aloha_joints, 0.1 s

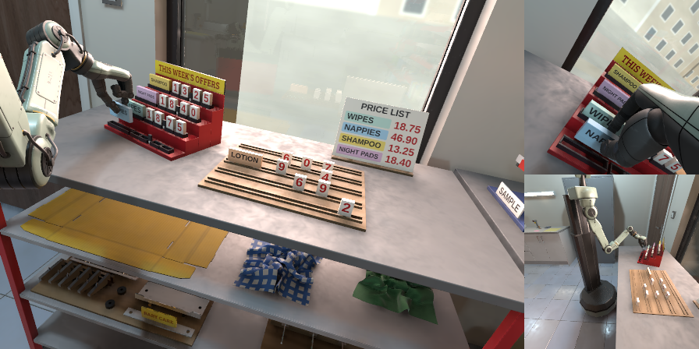R joints -71 15 113 -38 -90 39, 386 485 943, 24 8 -97, 92 31 26, 0, tips 19 43 149, 21 70 150, 9 54 78, -14 51 70. Torso joints 624. Base. Camera 173 -541 1269, 55 70 -46, 82 -56 14
[-1.233, 0.257, 1.972, -0.670, -1.565, 0.674, 0.00, 0.019, 0.043, 0.149, 0.021, 0.070, 0.150, 0.009, 0.054, 0.078, -0.014, 0.051, 0.070, 0.624, 0.000, 0.000, 0.000]

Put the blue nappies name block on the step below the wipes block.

[-1.245, 0.267, 1.949, -0.671, -1.557, 0.690, 0.00, 0.020, 0.050, 0.146, 0.022, 0.064, 0.148, 0.009, 0.054, 0.078, -0.014, 0.051, 0.070, 0.624, 0.000, 0.000, 0.000]
